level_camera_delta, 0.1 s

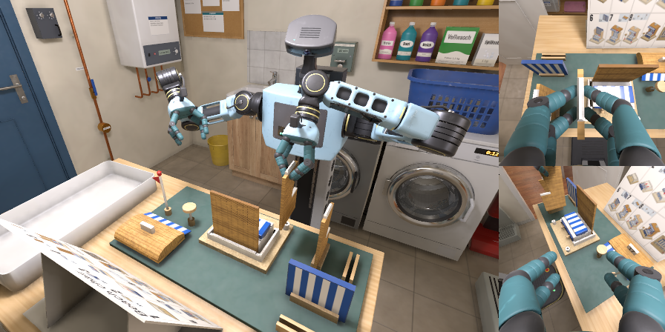R -184 346 788, 40 67 -62, -84 0 -54, 68, tips 19 -42 131, 19 42 131, -19 42 131, -19 -42 131. L 99 345 556, -28 82 -50, -87 1 50, 1, tips 18 7 130, 19 -10 130, -19 -9 131, -19 8 131. Base. Camera 600, 0 50 87, 100 0 0

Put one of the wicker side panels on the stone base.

R500500500500500500501t500500500i500500500r500500500 L459520482490501507499t500478488i500531479m500535476r500468478
